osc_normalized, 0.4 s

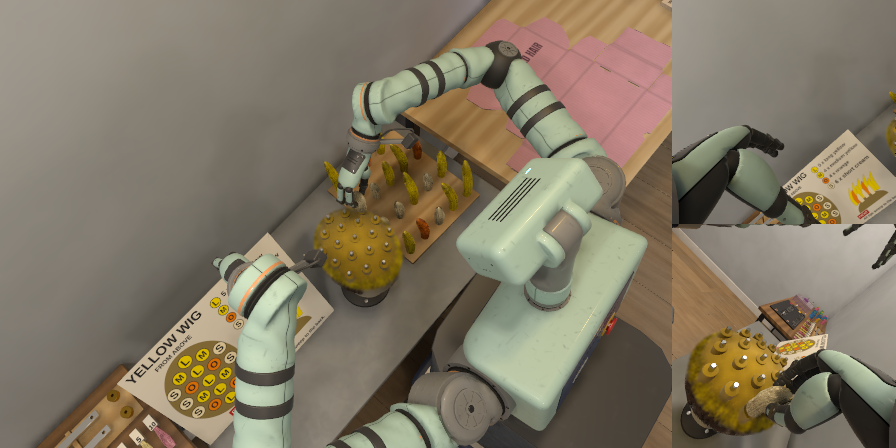R 455 -8 335, -7 3 -100, 5 100 3, 13, tips 13 29 103, 20 56 105, 4 53 105. L 419 275 540, 0 0 -100, -100 0 0, 81, tips 13 10 103, 18 -89 104, 3 -90 105. Base. Camera 93 340 1302, 34 -26 -91, -78 -61 -12

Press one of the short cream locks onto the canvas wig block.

[0.001, -0.001, -0.042, 0.000, 0.000, 0.000, 0.99, -0.006, 0.002, -0.005, -0.003, -0.010, -0.003, 0.000, 0.000, 0.000, 0.000, 0.000, 0.000, 0.000, 0.000, 0.000, -1.00, 0.000, 0.000, 0.000, 0.000, 0.000, 0.000, 0.000, 0.000, 0.000, 0.000, 0.000, 0.000]
